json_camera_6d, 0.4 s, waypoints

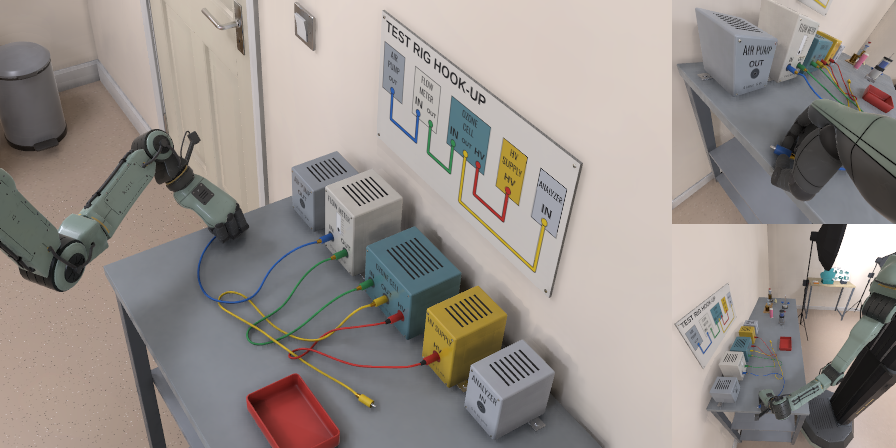R -239 12 2035, 15 58 80, 80 41 -45, 3, tips 22 38 128, 24 69 131, 8 52 89, -14 49 79. Base. Camera 1366, 1 -74 -67
{"arm": {"position": [-0.239, 0.012, 2.035], "rotation": [0.586, -0.704, 0.401, 0.795, 0.406, -0.450], "gripper": 0.003, "thumb": [0.022, 0.038, 0.128], "index": [0.024, 0.069, 0.131], "middle": [0.008, 0.052, 0.089], "ring": [-0.014, 0.049, 0.079]}, "base": [0.000, 0.000, 0.000]}

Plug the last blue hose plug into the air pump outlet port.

{"arm": {"position": [-0.230, -0.011, 2.013], "rotation": [0.601, -0.697, 0.391, 0.785, 0.424, -0.451], "gripper": 0.000, "thumb": [0.025, 0.056, 0.120], "index": [0.028, 0.053, 0.122], "middle": [0.008, 0.052, 0.083], "ring": [-0.014, 0.049, 0.074]}, "base": [0.000, 0.000, 0.000]}
